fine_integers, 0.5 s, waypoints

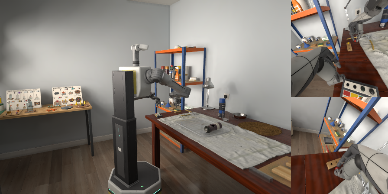R 729 27 103, -2 7 -100, 90 43 1, 3, tips 16 36 135, 17 62 135, 7 48 68, -11 46 60. L 558 169 110, 2 -34 -94, -100 -8 0, 13, tips 15 -30 134, 16 -71 135, 7 -47 80, -11 -44 71. Base. Camera -1097 -1345 660, 67 72 -19, 73 -69 -2
72922,2724,10331,-16489,-26123,-720,264,1616,3622,13450,1745,6189,13525,734,4824,6800,-1079,4559,6026,55774,16912,10962,21102,-19535,3712,1291,1520,-3012,13411,1638,-7124,13522,670,-4724,8040,-1064,-4359,7125,0,0,0

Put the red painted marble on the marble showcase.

62785,2896,10776,-16421,-24805,-1669,0,1715,4787,13098,1913,5163,13146,731,4822,6785,-1077,4521,6070,67256,23858,11572,22279,-18457,3960,1286,1507,-3032,13408,1620,-7084,13517,657,-4739,8066,-1063,-4367,7113,1,-5,3
